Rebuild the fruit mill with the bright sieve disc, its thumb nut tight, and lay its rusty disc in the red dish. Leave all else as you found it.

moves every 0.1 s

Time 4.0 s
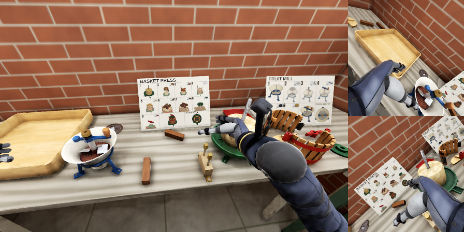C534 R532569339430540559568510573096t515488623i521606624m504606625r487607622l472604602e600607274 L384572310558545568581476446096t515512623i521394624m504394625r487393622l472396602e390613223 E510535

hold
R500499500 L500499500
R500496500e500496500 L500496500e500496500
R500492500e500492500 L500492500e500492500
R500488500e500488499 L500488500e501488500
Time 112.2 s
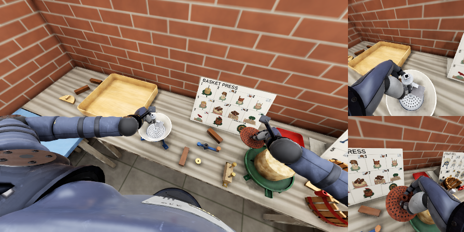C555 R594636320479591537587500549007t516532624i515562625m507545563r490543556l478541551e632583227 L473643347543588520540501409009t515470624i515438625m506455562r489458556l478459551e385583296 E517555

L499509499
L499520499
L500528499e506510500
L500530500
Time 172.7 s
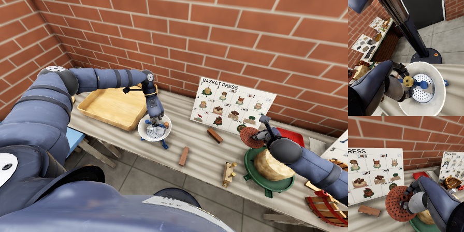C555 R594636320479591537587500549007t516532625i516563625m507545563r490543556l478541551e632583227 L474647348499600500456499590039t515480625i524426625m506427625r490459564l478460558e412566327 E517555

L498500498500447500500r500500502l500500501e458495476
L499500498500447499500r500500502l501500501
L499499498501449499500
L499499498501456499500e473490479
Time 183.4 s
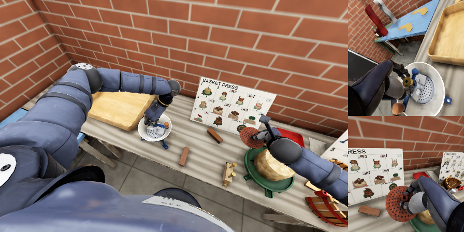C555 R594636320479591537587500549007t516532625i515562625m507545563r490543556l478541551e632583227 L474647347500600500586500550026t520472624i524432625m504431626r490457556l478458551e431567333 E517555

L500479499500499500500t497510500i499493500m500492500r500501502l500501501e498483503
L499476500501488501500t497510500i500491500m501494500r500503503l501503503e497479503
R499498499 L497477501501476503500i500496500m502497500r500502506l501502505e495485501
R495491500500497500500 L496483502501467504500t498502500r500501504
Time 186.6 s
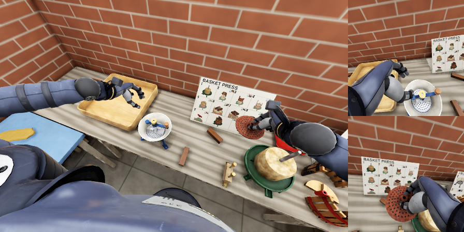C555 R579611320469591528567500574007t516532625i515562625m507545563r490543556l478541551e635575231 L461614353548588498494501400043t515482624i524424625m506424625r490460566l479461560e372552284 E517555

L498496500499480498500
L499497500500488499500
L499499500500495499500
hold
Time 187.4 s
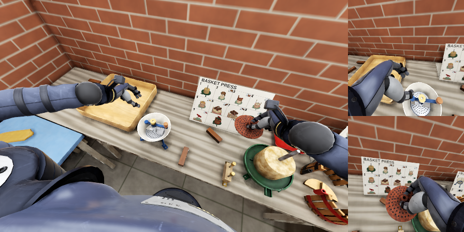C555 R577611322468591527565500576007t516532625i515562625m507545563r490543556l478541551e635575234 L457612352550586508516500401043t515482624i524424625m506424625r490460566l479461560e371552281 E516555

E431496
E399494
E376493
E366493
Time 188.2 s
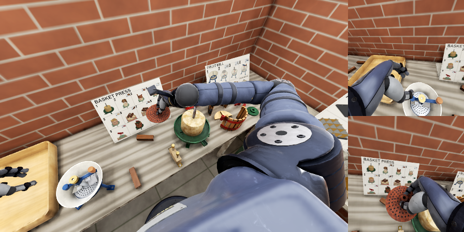C552 R480612347459591492481500598007t516532625i515562625m507545563r490543556l478541551e584576337 L381613273525586544587500451043t515482624i524424625m506424625r490460566l479461560e382553161 E464552

hold
hold
hold
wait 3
B500500499
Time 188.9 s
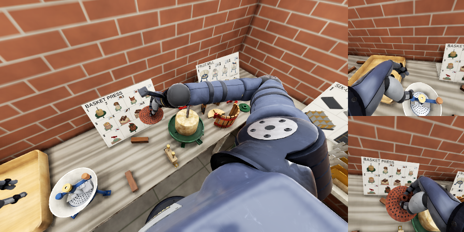C552 R475612346459591491477500597007t516532625i515562625m507545563r490543556l478541551e580576341 L380613268523586545589500455043t515482624i524424625m506424625r490460566l479461560e385553156 E462552

B500500495
B500500489
B499500482
B499500475
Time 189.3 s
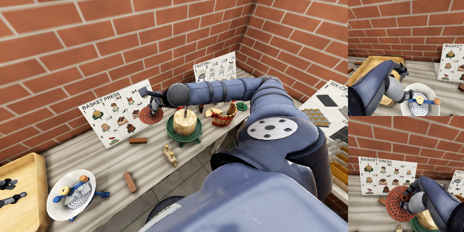C552 R475612346459591491477500597007t516532625i515562625m507545563r490543556l478541551e580576341 L380613268523586545589500455043t515482624i524424625m506424625r490460566l479461560e385553156 E462552

B499500468
L501500501 B499500463
R501500501 B499500458
B498500452
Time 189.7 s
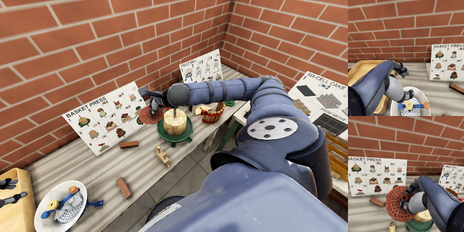C552 R475612346459591491477500597007t516532625i515562625m507545563r490543556l478541551e580576341 L380613268523586545589500455043t515482624i524424625m506424625r490460566l479461560e385553157 E462552

R501499500 B498500446
L501499500 B498500441
B498500437
R501500500 L501500501500501500500 B497500433
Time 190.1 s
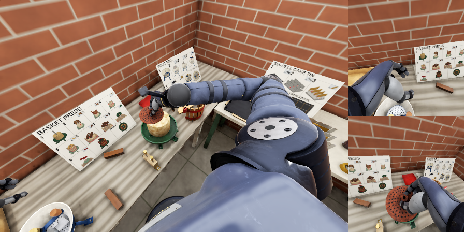C552 R475612346459591491477500597007t516532625i515562625m507545563r490543556l478541551e580575341 L380613268523586545589500455043t515482624i524424625m506424625r490460566l479461560e385553157 E462552

B497500429
B497500425
B497500423
B497500420
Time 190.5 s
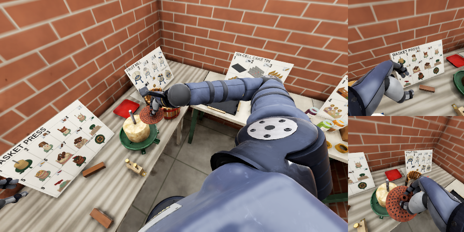C552 R476612346459591491477500597007t516532625i515562625m507545563r490543556l478541551e581575341 L380613268524586545589500454043t515482624i524424625m506424625r490460566l479461560e385553157 E462552

L500499500 B497500418
B497500416
B497500416
B497500415
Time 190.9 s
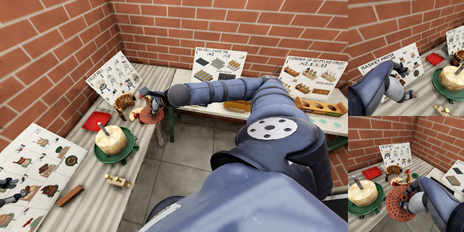C552 R476612346459591490477500597007t516532625i515562625m507545563r490543556l478541551e581575340 L380613268524586545589500454043t515482624i524424625m506424625r490460566l479461560e385553157 E462552

B497500415
Rt501512497i502489497 B497500416
B497500417
B497500419
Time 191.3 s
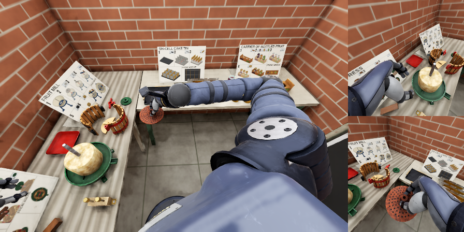C552 R476612346459591490477500597007t516532625i515562625m507545563r490543556l478541551e584575338 L380613268524586545589500454043t515482624i524424625m506424625r490460566l479461560e383553161 E462552

B497500421
B497500424
B497500427
L500500499 B497500431
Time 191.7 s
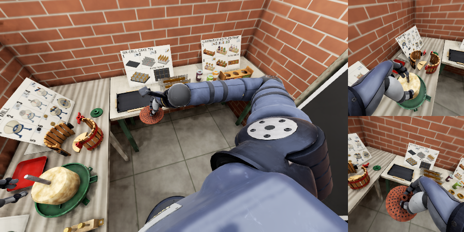C552 R476612346459591490477500597007t515532625i516563625m507545563r490543556l478541551e581575340 L380613268523586545589500454043t515482624i524424625m506424625r490460566l479461560e385553157 E462552

B497500435
B498500440
B498500444
B498500450
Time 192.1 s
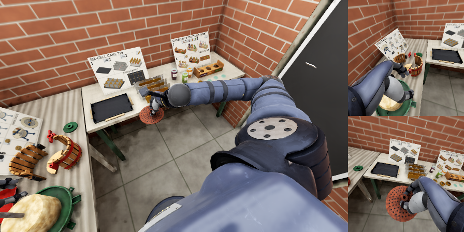C552 R476612346459591490477500597007t515532625i516563625m507545563r490543556l478541551e581575340 L380613268523586545589500454043t515482624i524424625m506424625r490460566l479461560e385553157 E462552

L500500499 B498500456
B499500461
R499499499 B499500467
B499500474
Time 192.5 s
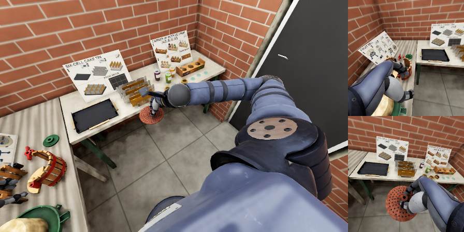C552 R475612346459591491477500597007t515532625i516563625m507545563r490543556l478541551e580575341 L380613268523586545589500454043t515482624i524424625m506424625r490460566l479461560e385553157 E462552

L499500499 B499500480
B499500486
R499499499 L500500498500499500500 B499500493
L500500499 B503500498
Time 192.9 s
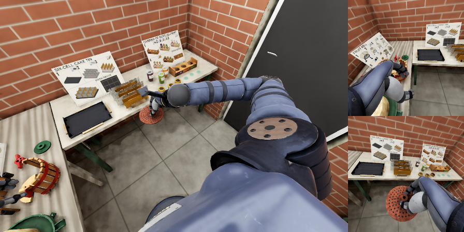C552 R475612346459591490477500597007t515532625i516563625m507545563r490543556l478541551e580576341 L380613268523586545589500454043t515482624i524424625m506424625r490460566l479461560e385553156 E462552

R500500500 B512500500
B524500502
B536500503
B546500504
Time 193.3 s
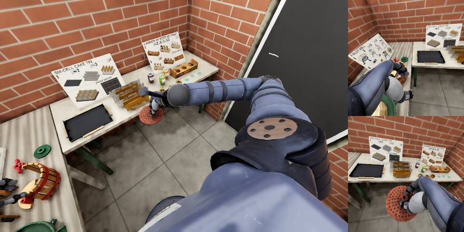C552 R475611346459591491477499597007t515532625i516563625m507545563r490543556l478541551e579576342 L379613268523586545589500455043t515482624i524424625m506424625r490460566l479461560e384553158 E462552

B554500504
B560500503
B563500502
B563500502
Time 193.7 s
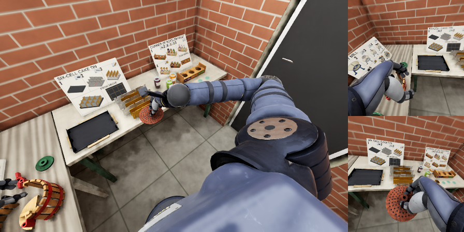C552 R475612346459591491477500597007t515532625i516563625m507545563r490543556l478541551e580576341 L380613268523586545589500455043t515482624i524424625m506424625r490460566l479461560e385553157 E462552

B561500502
B556500501
B548500501
B538500501
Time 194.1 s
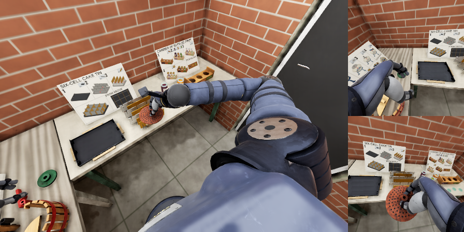C552 R475612345460591490477500597007t515532625i516563625m507545563r490543556l478541551e581576340 L380614268523586544589499455043t515482624i524424625m506424625r490460566l479461560e386553155 E462552

B527500501
B514500501
B504500502
B500500504
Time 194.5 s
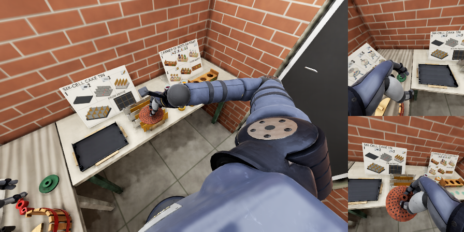C552 R475612345460591490477500597007t515532625i516563625m507545563r490543556l478541551e581576340 L380614268523587544589499455043t515482624i524424625m506424625r490460566l479461560e386553155 E462552

B500500509
B500500516
B500500523
R498500500 L499501500 B501500530
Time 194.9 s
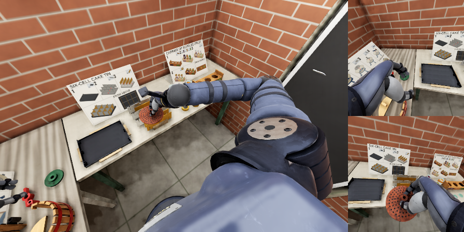C552 R475612346459591490477500597007t515532625i516563625m507545563r490543556l478541551e580576340 L380613268523586545589500455043t515482624i524424625m506424625r490460566l479461560e385553156 E462552

L500500498 B501501536
Rt502511496 B501501542
R500499499500499500500 L500499498 B501501547
B502501552
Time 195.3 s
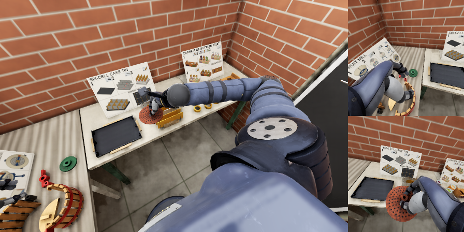C552 R475612346459591490477500597006t516532624i516563625m507545563r490543556l478541551e580576341 L380613268523586545589500455043t515482624i524424625m506424625r490460566l479461560e385553156 E462552

B502501557
B502501561
B502501565
R500499499 B502501569
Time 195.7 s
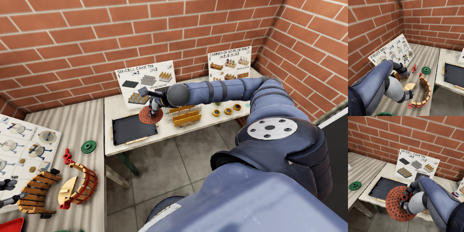C552 R475612346459591490476500597006t516532624i516563625m507545563r490543556l478541551e580576341 L380613267523586545589500455043t515482624i524424625m506424625r490460566l479461560e385553156 E462552

L500500499 B502501573
B502501576
B503501578
L500500499 B503501580
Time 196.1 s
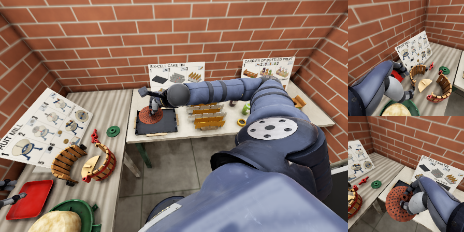C552 R475612346459591490476500597006t516532624i516563625m507545563r490543556l478541551e576576343 L380613267523586545589500455043t515482624i524424625m506424625r490460566l479461560e387553152 E462552

R499499500 B502501582
B502501583
B502501584
B502501584
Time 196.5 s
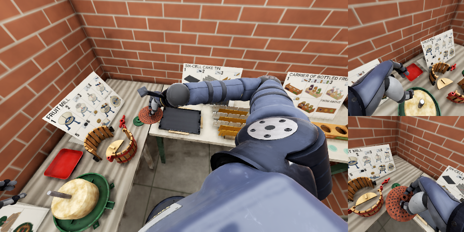C552 R475612346460591490476500597006t516532624i516563625m507545563r490543556l478541551e580576341 L380613267523586545589500455043t515482624i524424625m506424625r490460566l479461560e386553156 E462552

B502501584
B503501584
B502501583
B502501580
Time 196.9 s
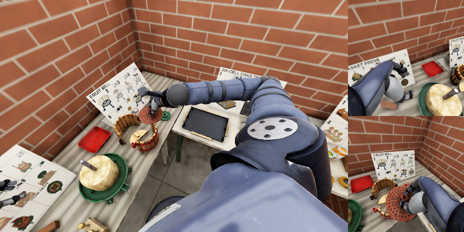C552 R475612346459591490476500597006t516532624i516563625m507545563r490543556l478541551e576576343 L380613267523586545589500455043t515482624i524424625m506424625r490460566l479461560e388553152 E462552

B502501578
B502501576
B501501574
B501501571
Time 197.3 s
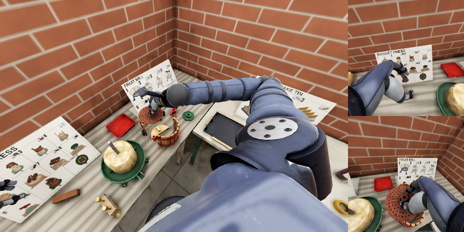C552 R475612346460591490476500597006t516532624i516563625m507545563r490543556l478541551e580576341 L380613267523586545589500455043t515482624i524424625m506424625r490460566l479461560e386553156 E462552

Rt502510498i501488496 B502501567
B502501562
R501500500 L500500501 B501501557
B501501553
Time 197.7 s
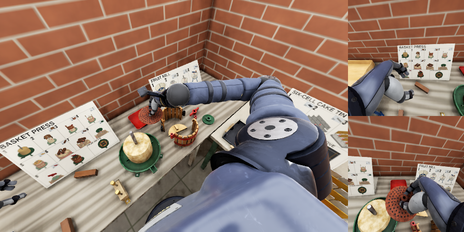C552 R475612346460591490476500597007t516531625i515562625m507545563r490543556l478541551e580576341 L380613267523586545589500455043t515482624i524424625m506424625r490460566l479461560e386553156 E462552

B501501549
B501501543
B500501538
B500501532
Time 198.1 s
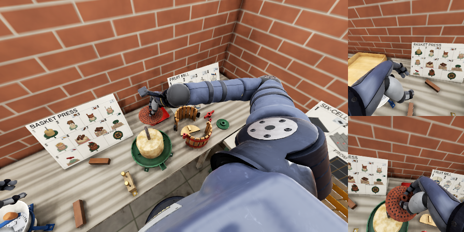C552 R475612346460591490476500597007t516531625i515562625m507545563r490543556l478541551e580576341 L380613267523586545589500455043t515482624i524424625m506424625r490460566l479461560e385553156 E462552

B500501526
R501499500t501512497 L501500501 B500501520
L501500501 B500501514
R502500501 L501500501 B500501508
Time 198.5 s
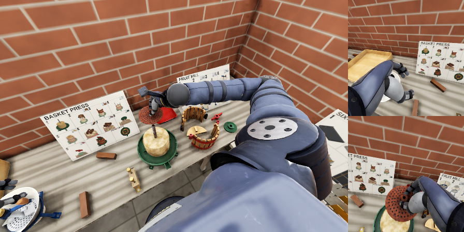C552 R475612346460591490476500597007t516532625i515562625m507545563r490543556l478541551e580576341 L380613268523586545589500455043t515482624i524424625m506424625r490460566l479461560e385553156 E462552

hold
R501499500
hold
hold
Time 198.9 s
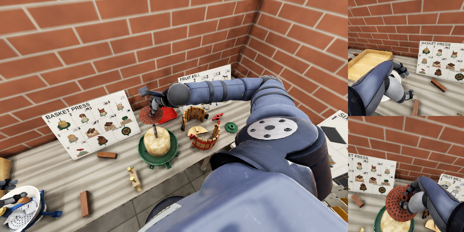C552 R475612346459591490476500597007t516532625i515562625m507545563r490543556l478541551e580575341 L380613268523586545589500455043t515482624i524424625m506424625r490460566l479461560e385553156 E462552

hold
R500490500 B500500500
R501482503500501500500
R503492516500504500500
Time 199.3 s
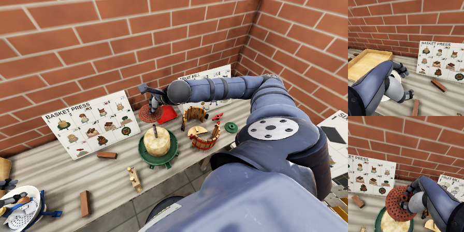C552 R475608346459591490477500597007t516532625i515562625m507545563r490543556l478541551e580574341 L380613268523586545589500455043t515482624i524424625m506424625r490460566l479461560e385553156 E462552

R504508530500507500500
R505520539500510500500
R506526541500510500500
R506528540500510500500
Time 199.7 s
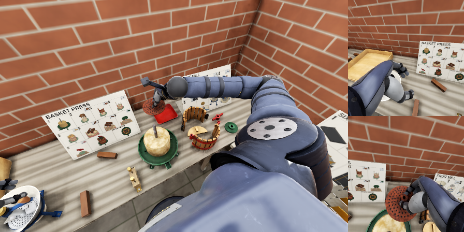C552 R477615362459591495490501599007t516532625i515562625m507545563r490543556l478541551e581575340 L380613268523586545589500455043t515482624i524424625m506424625r490460566l479461560e385553156 E462552

R505528540500511500500
R505527540501511500500
R506527540501510500500t500512496
R505527540501510500500e489508502
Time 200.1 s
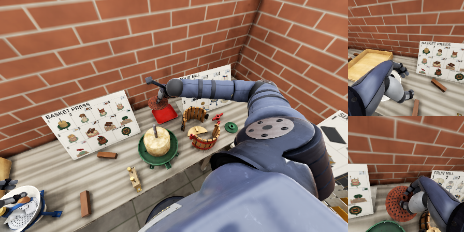C552 R479627380458591502505501600007t516532625i515562625m507545563r490543556l478541551e578580340 L380613268523586545589500455043t515482624i524424625m506424625r490460566l479461560e385553156 E462552

R505527540500511500500
R505527540500511500500
R505528539501510500500
R504532535501509500500
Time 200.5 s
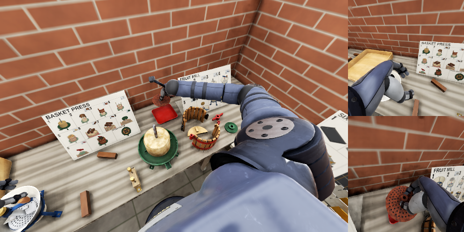C552 R481640398459591508520501598007t515532624i515562625m507545563r490543556l478541551e571585341 L380614268523586545589500455043t515482624i524424625m506424625r490460566l479461560e385553156 E462552

R504537530501508500500
R503542520501506500500
R501546511e482518496
R500546504e483517495
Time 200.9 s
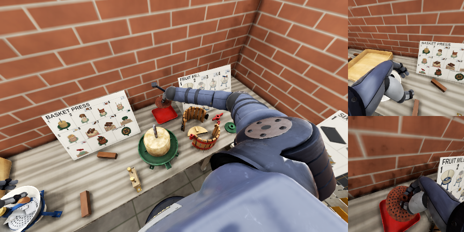C552 R483656407460591511528500596007t515532624i515562625m507545563r490543556l478541551e563593339 L380614268523586545589500455043t515482624i524424625m506424625r490460566l479461560e385553156 E462552

R500542501e484517493
R500533499500501500500e487514494
R500523499
R500511499
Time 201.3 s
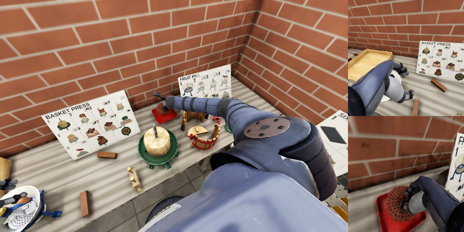C552 R483673408460591512529500596007t515532624i515562625m507545563r490543556l478541551e557599337 L380613268523586545589500455043t515482624i524424625m506424625r490460566l479461560e385553156 E462552

hold
hold
hold
hold
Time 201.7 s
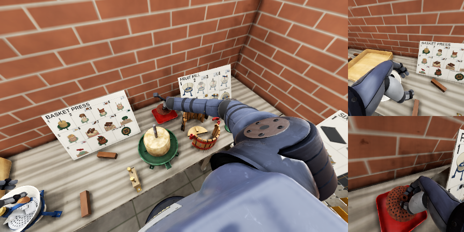C552 R483674408460591512529500596007t515532624i515562625m507545563r490543556l478541551e557599337 L380613268523586545589500455043t515482624i524424625m506424625r490460566l479461560e385553156 E462552

hold
hold
R500508497501500501500
R500517494
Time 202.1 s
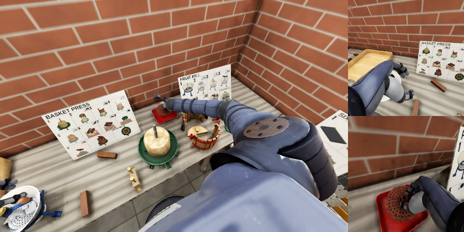C552 R483675408460591513529500596007t515532624i515562625m507545563r490543556l478541551e556600336 L380613268523586545589500455043t515482624i524424625m506424625r490460566l479461560e385553156 E462552

R500525495501500500500
R500527498501500500500
R500523499
R501516500
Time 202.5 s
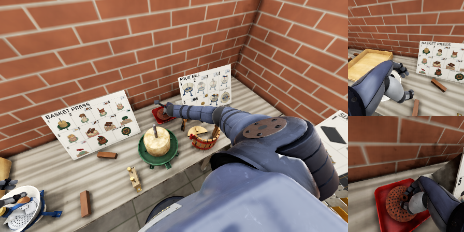C552 R483686406459590513529499596007t515532624i515562625m507545563r490543556l478541551e552605333 L380613268523586545589500455043t515482624i524424625m506424625r490460566l479461560e385553156 E462552

R501510500
R500507499
hold
R500501500
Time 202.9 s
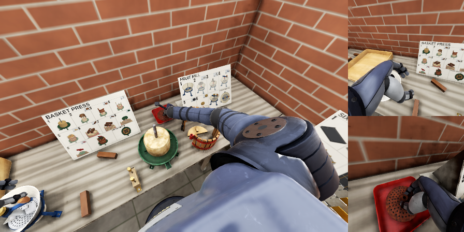C552 R483690406459590513529499596007t515532624i515562625m507545563r490543556l478541551e549607332 L380613268523586545589500455043t515482624i524424625m506424625r490460566l479461560e385553156 E462552

hold
Rt502511497
Rt501508498i501492498
R500500500t500503499i500497499
R500499500t500499500i500501500
Rt500498500i500502500
R500498500t500497500i500503500
R500490500t500496500i500504500
R500480500t500488500i500511500m500498503r500499502l500500503e513489507
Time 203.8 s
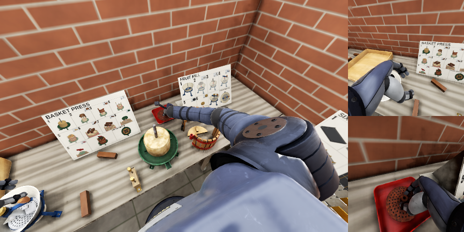C552 R483688406460590513529499596013t515528625i515566625m507545563r490543556l478541551e551606332 L380613268523586545589500455043t515482624i524424625m506424625r490460566l479461560e385553156 E462552

R502468499t500490500i500509500m500498507r500498506l500499503
R503459495m500499509r500499505l501498506
R507456487i500502500
R512458480m500501504r500500502l500500503
